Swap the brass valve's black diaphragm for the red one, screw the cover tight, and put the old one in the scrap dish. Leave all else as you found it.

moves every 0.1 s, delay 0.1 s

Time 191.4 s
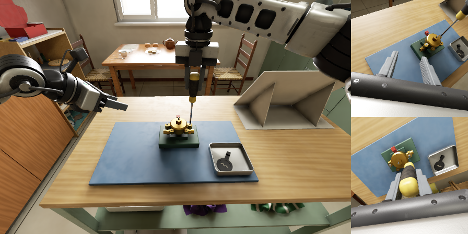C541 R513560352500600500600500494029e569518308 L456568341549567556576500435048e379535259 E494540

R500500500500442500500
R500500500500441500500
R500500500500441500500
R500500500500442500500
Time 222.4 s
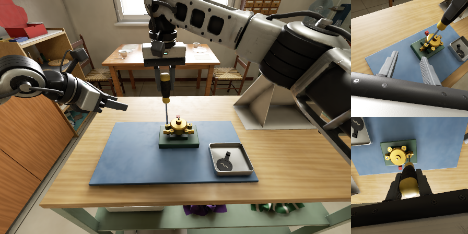C541 R491561351499600500402500482029e548522310 L456568341549567556576500435048e379535259 E494540

R500504500500546499500
R500503500499557500500
R500503500499559500500
R500503500500560500500
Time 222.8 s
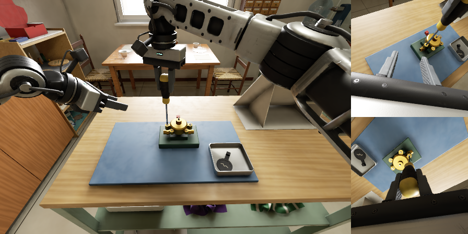C541 R491561351500600500411500546029e548522310 L456568341549567556576500435048e379535259 E494540

R500503500500560500500
R500503500499559500500
R500503500499559500500
R500503500500559500500
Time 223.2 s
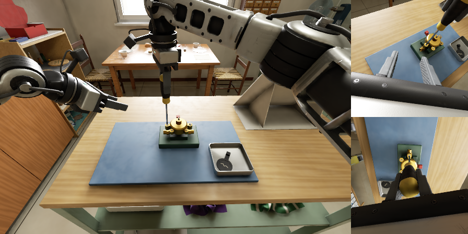C541 R491561351500600500479500598029e548521310 L456568341549567556576500435048e379535259 E494540

R500503499500560500500
R500503500499560500500
R500503500499559500500
R500503500499559500500
